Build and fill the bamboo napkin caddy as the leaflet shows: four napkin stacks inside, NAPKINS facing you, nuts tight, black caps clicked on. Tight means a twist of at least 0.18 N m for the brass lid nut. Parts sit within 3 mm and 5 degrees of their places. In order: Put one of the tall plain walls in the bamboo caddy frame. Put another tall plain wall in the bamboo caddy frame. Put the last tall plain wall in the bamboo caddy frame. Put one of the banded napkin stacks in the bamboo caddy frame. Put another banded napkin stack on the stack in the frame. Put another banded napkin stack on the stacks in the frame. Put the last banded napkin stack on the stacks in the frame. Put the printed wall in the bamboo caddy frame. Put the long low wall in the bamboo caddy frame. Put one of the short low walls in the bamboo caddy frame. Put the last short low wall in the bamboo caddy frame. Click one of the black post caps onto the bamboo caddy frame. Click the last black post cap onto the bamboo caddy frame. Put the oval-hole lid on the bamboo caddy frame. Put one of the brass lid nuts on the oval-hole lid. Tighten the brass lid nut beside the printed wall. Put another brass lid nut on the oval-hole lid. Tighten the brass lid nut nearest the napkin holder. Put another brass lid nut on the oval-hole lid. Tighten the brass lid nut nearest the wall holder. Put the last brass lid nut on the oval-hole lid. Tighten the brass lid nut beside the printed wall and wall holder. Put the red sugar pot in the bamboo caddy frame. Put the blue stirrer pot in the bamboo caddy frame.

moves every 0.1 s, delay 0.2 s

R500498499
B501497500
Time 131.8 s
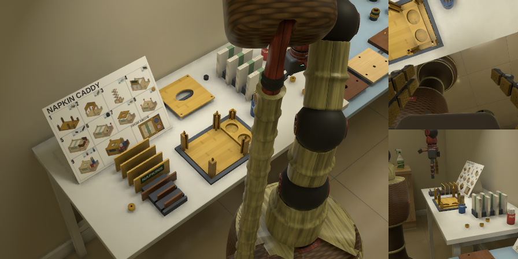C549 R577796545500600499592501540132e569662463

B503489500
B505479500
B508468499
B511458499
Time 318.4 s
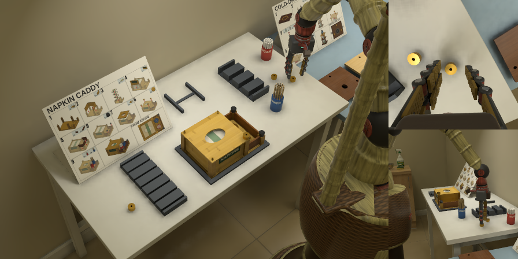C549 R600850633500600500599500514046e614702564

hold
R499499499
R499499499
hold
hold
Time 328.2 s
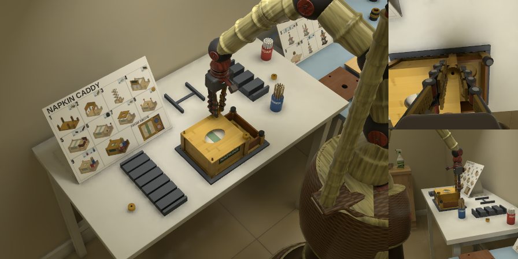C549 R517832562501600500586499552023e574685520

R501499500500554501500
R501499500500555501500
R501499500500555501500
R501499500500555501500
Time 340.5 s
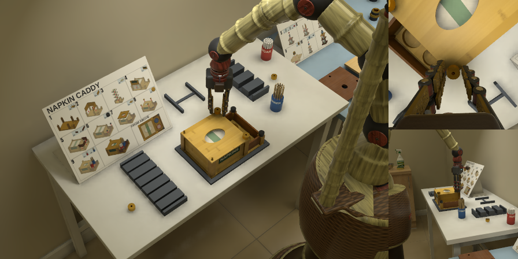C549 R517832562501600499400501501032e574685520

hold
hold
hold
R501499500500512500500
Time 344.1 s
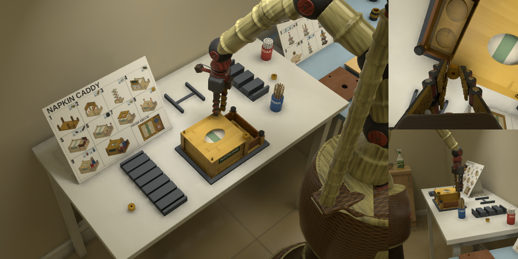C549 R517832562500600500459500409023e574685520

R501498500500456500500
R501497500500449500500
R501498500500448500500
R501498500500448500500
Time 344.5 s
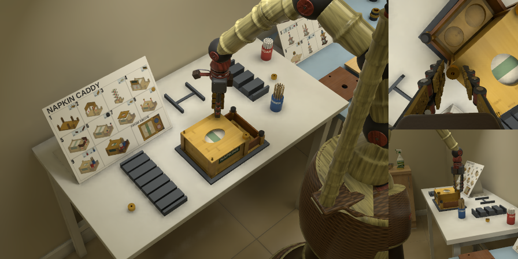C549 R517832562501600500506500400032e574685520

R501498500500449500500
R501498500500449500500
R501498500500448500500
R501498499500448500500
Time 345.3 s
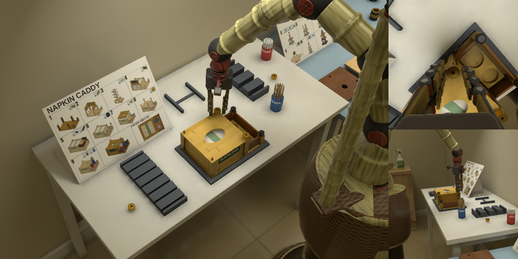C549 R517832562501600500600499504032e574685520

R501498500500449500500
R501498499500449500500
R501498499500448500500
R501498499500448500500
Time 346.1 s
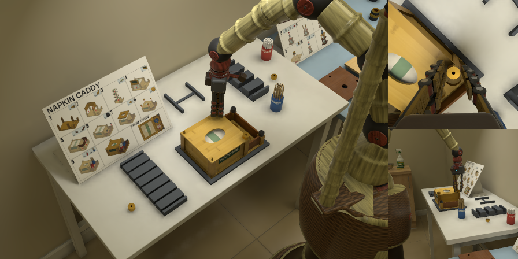C549 R517832562501600499497501600032e574685520

R502499499501449500500
R502499500501448501500
R501498499500448500500
R501497499500448500500
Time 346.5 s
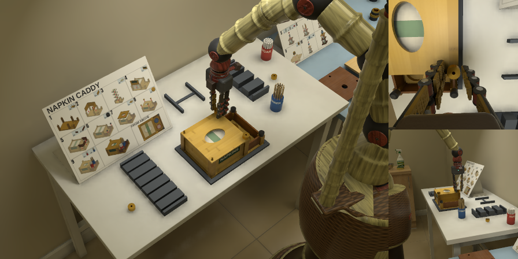C549 R517832562500600500428500569032e574685520

R501498499500452500500
R502498500500470500500
R502498500500489500500
hold
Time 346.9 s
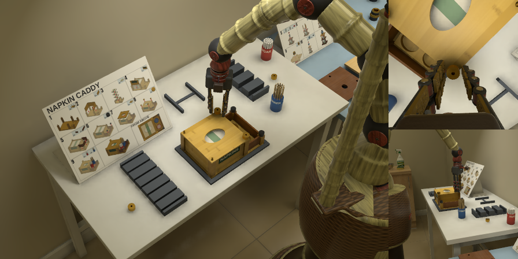C549 R517832562500600500400500505032e574685520

hold
R501498499500501500481
hold
hold
hold
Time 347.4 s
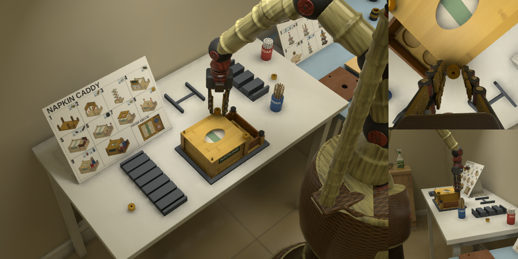C549 R517832562501600499400501501032e574685520

hold
hold
hold
hold
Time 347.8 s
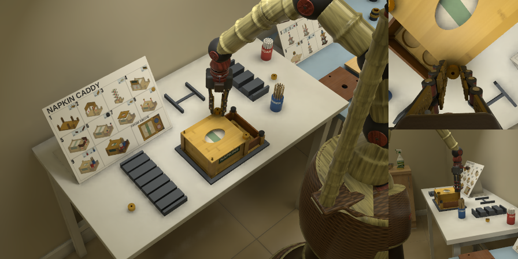C549 R517832562501600499400501501024e574685520

R502499500500503500500
R502499500500521500500
R501499500500541500500
R501499500500550500500
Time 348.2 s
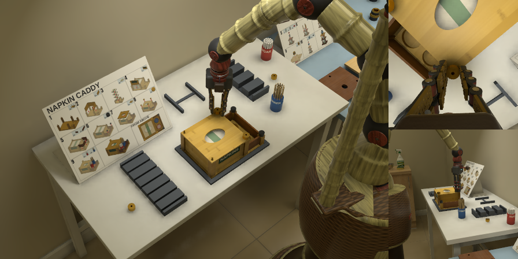C549 R517832562501600499400501503023e574685520

R502499499500552500500
R502499499500552500500
R502499499500552500500
R502499499500552500500
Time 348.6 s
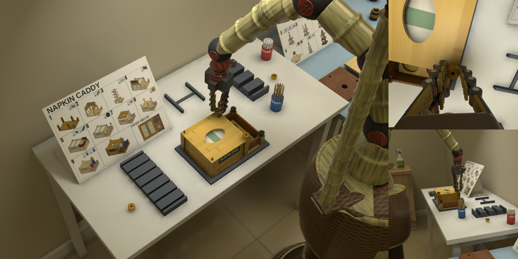C549 R516832562501600499424501565023e574685520

R502499499500552500500
R502499499500552500500
R502499499500552500500
R502499499500552500500
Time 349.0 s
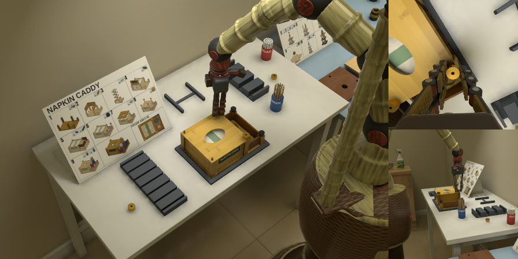C549 R517832562501600499492501600023e574685521

R502499499500552500500
R501499498500552500500
R501499498500552500500
R501499498500552501500
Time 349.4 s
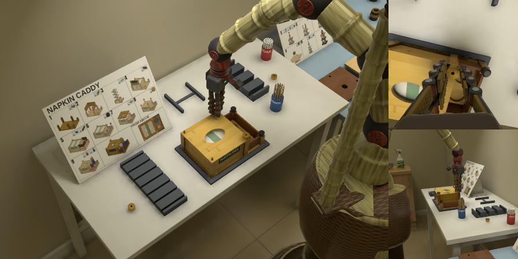C549 R517832563501600499565500576023e574685521

R501499499500552501500
R501499499500552500500
R501499499500552500500
R501499499500553501500
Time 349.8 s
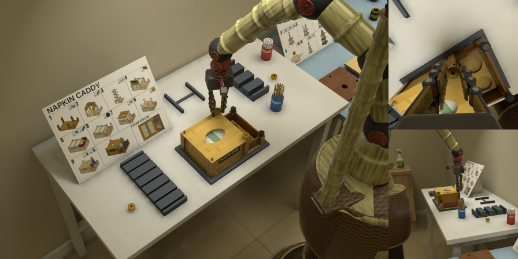C549 R517832562500600500600500509023e574685520

R501499500500553501500
R501499500500553500500
R502499500500549500500
R502499499500531501500
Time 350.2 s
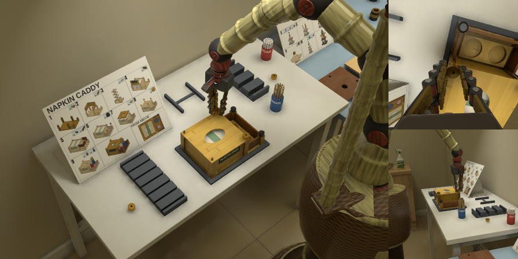C549 R517832562500600500577499436023e574685520

hold
R502498499500503500500
hold
hold
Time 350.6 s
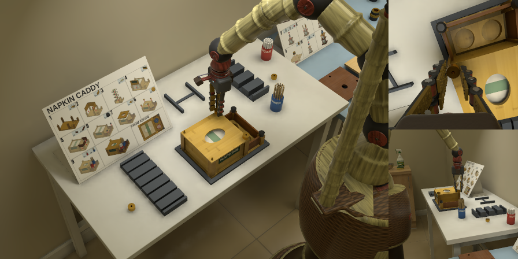C549 R517832562500600499540500408024e574685520

R501498499500523500500
R501498499500546500500
R501498499500555500500
R501498499500552500500
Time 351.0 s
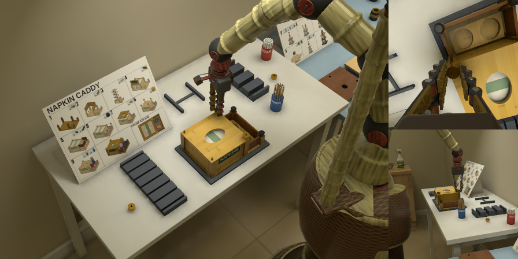C549 R517832562500600499527499404024e574685520

R502498499500533500500
R503499499500513500500
R502498499
hold
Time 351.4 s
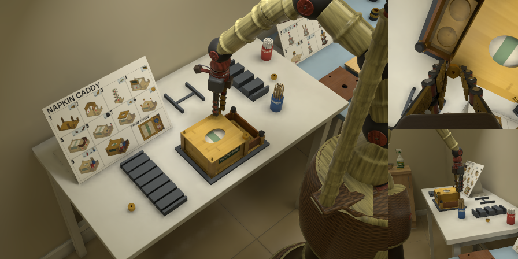C549 R517832562501600500461500408024e574685520

R502498499500500500523
hold
hold
hold
hold
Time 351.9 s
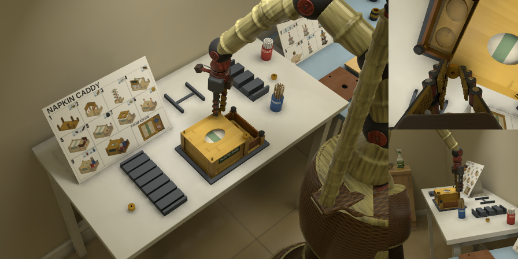C549 R517832562500600500459500409024e574685520

hold
hold
hold
hold
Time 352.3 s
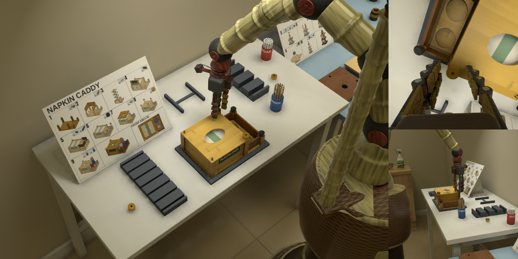C549 R517832562500600499459500409046e574685520

hold
R501496500
R503484501500499500500
R505469504500497500500
R511460511500488500500
R518461519500478500500
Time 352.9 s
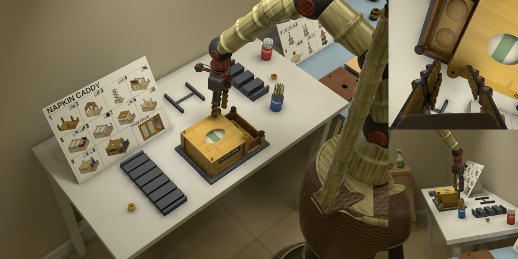C549 R517830562501600499459500409046e575684520

R526469529500469500500
R532478536500464500500
R536487540500462499500
R537494541501461499500
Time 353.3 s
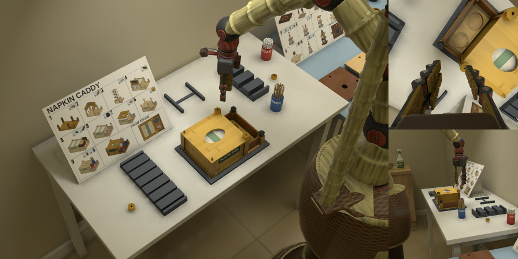C549 R524815570500600500488500401046e584676519

R537499541501461499500
R537500541501461499500
R538500542501461499500
R538501541501461499500
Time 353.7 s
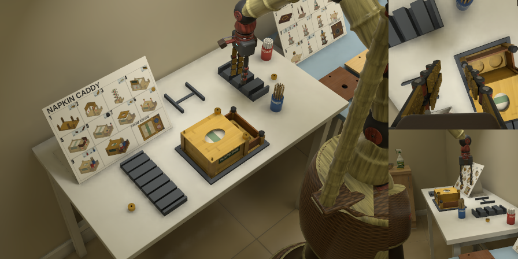C549 R539812588500600499544500410046e592676526

R538501542501461499500
R537502541501462499500
R537503541501462500500
R537506540501461500500
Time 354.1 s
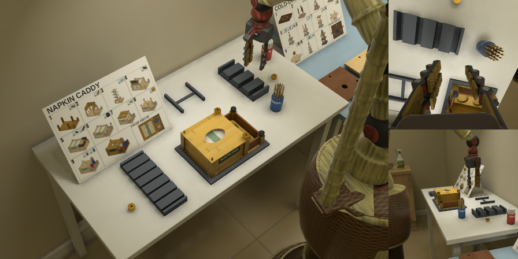C549 R554813607500600499586500450046e597679536

R536511540501461499500
R534519538501462499500
R528529531501467499500
R522537523501473499500
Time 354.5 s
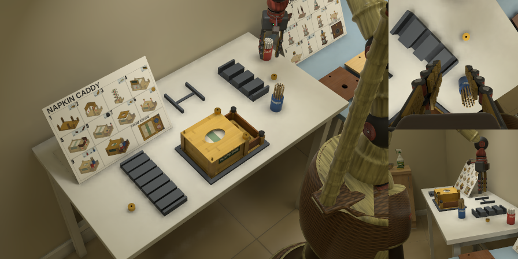C549 R570816625500600499600501505046e603685547

R514539514501484500500
R507537506501494500500
R503534501
R500532499
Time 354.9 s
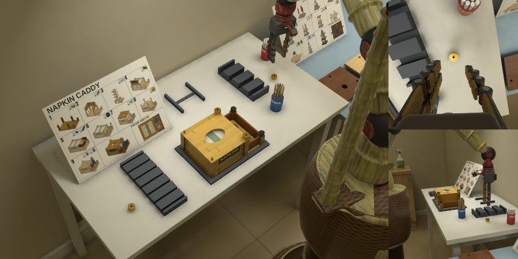C549 R579831636500600499590501543046e605696559

R499531498
R500528498501500500500
R501516499
hold
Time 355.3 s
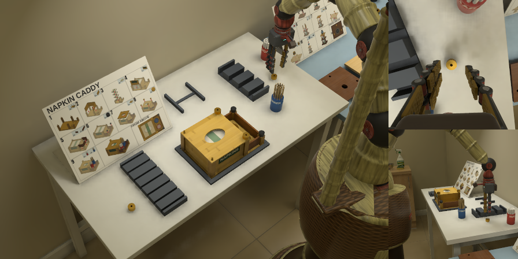C549 R580846637500600499590500544046e603705564

R501498499
hold
hold
hold
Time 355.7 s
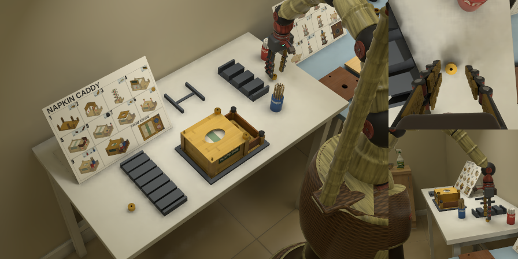C549 R580851637500600500590500544046e603707565

R499511498
R498521496
R499517496
hold
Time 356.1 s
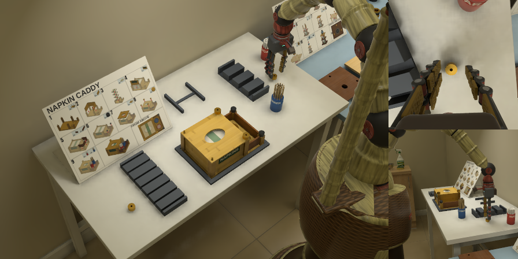C549 R579852637500600500590500544046e603709566

hold
R502498497
R501499498500500500467
hold
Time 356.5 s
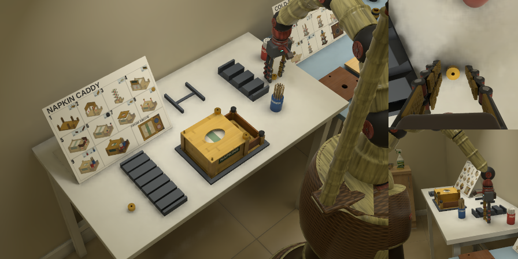C549 R579857636500600500590500544046e602711567

hold
hold
Re499501505
hold
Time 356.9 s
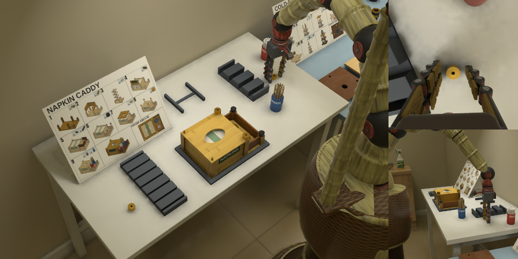C549 R579857636500600500590500544046e602711567

hold
hold
hold
hold
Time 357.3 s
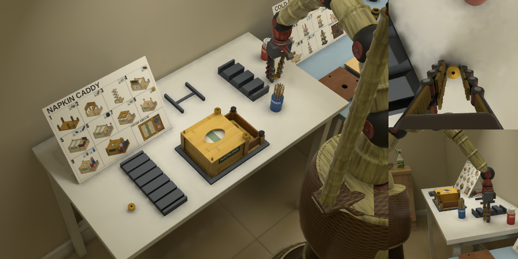C549 R579857636500600500590500544024e602711567

R501495500
R501480500
R501462499
R501447498
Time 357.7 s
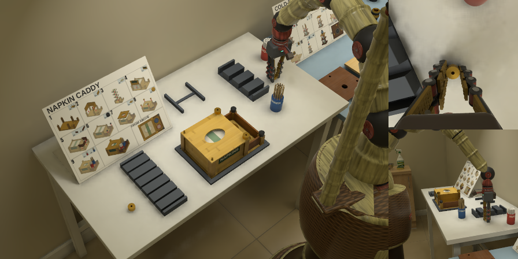C549 R579857636500600500590500544023e602711567

R501441498500499500500
R498441496499494500500
R494446493499488500500
R487455486499477499500
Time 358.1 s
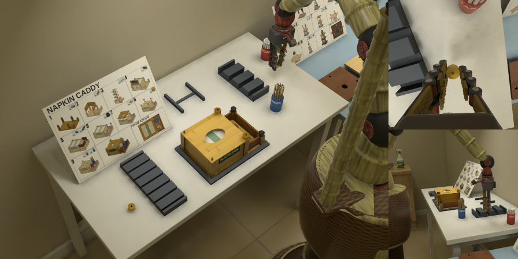C549 R579837636500600501590500544023e604698560

R480462478499466499500
R473472470500461499500
R468481465500461500500
R466491462499461500500
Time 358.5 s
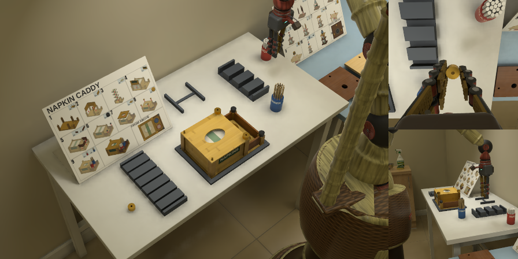C549 R574818630500600500570500571023e604686550

R466496463499460500500
R467501463499460500500
R467502463499460500500
R467502462500460500500
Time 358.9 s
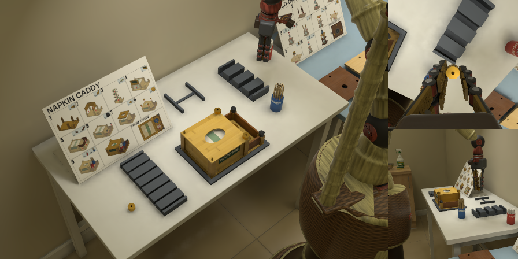C549 R559813615500600501519499598023e599680540

R467501463500461501500
R467501462499461500500
R467502463499461500500
R467502463499461501500
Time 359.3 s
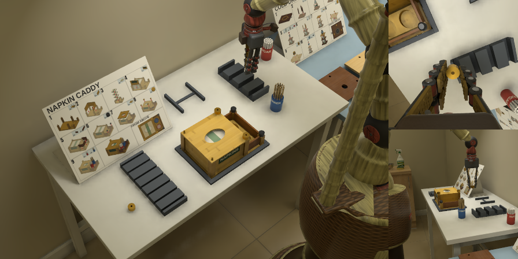C549 R545815599501600501460499592023e592678532

R467502463499461501500
R467502463500460500500
R467502462500460500500
R467502462499461501500
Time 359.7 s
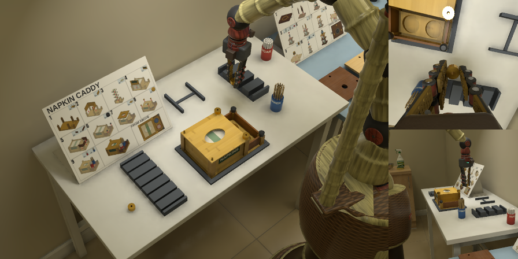C549 R530816583500600500416500554023e586678525

R467501463499461501500
R467501464499461501500
R467501463500461500500
R467502463500460500500
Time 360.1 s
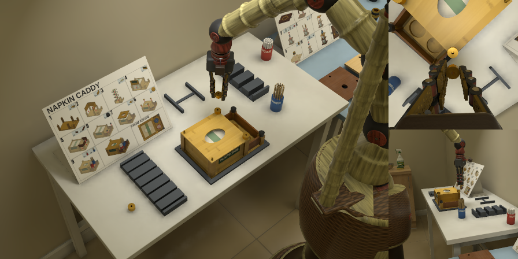C549 R515818566501600500400501497023e578679518

R467502463499461501500
R467502463499463501500
R469501464499467501500
R474501470500478500500
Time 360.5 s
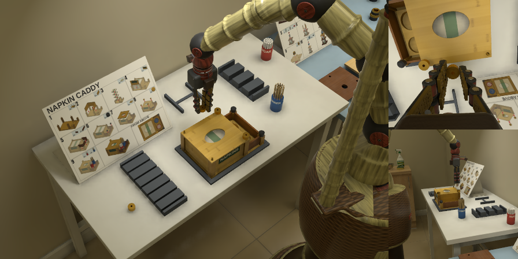C549 R500820550501600500419501441023e570682512

R481500478500490501500
R491499488499497501500
hold
hold
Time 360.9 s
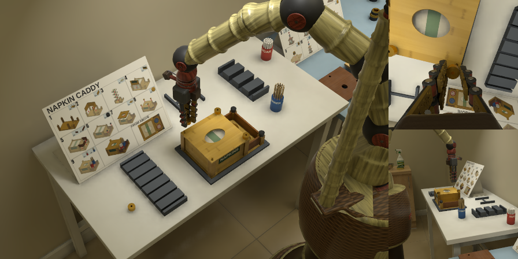C549 R488821537501600501444501417023e564684506

hold
R498505502
R495512503
R497516503
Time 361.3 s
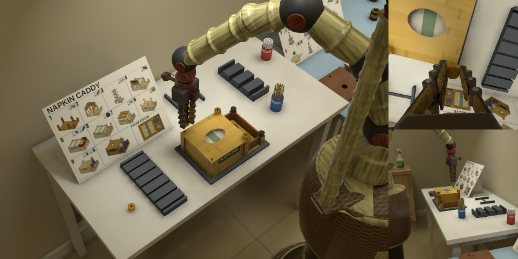C549 R488821537500600499444500417023e564684506

R500514501
R502510499
R503506499
R502505499
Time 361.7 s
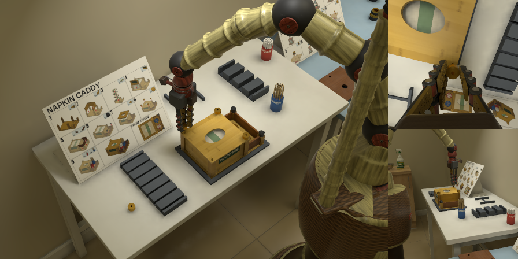C549 R486827538501600499444500417023e560689508

R501505499
hold
R501500500
hold
